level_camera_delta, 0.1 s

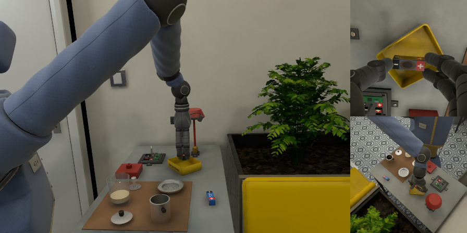R 16 386 1044, 0 100 1, -9 1 -100, 51, tips 0 -38 177, 15 36 178, -15 36 178. Base. Camera 1279, -1 22 98, 100 6 0

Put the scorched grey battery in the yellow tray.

R499509500500502499485t500507498i500495499m500495499 B500500500
